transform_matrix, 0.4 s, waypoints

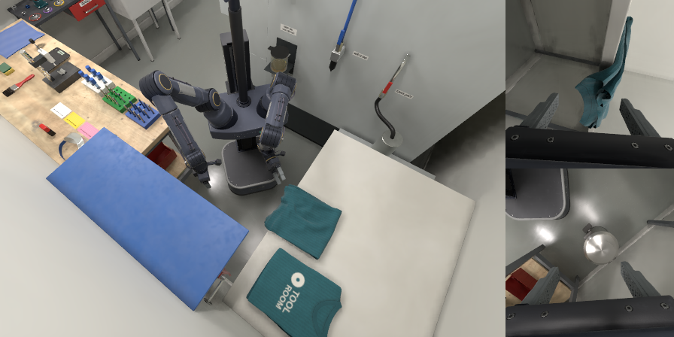R 404 -288 963, 0 0 -100, 100 7 0, 90. L 461 101 839, 97 19 -18, 16 13 98, 90. Base. Camera 908 -123 2055, -42 6 -91, 22 97 -3
right matrix: -0.068 0.998 0.001 0.404 0.998 0.068 0.003 -0.288 0.003 0.001 -1.000 0.963; gripper: 0.090
left matrix: -0.206 0.159 0.966 0.461 0.973 0.134 0.185 0.101 -0.100 0.978 -0.183 0.839; gripper: 0.090
base: 0.000 0.000 0.000

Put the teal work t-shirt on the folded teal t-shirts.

right matrix: -0.125 0.950 0.287 0.495 0.972 0.060 0.226 -0.193 0.198 0.308 -0.931 0.903
left matrix: -0.223 0.127 0.967 0.457 0.971 0.120 0.208 0.107 -0.090 0.985 -0.150 0.843
base: 0.000 0.000 -0.001
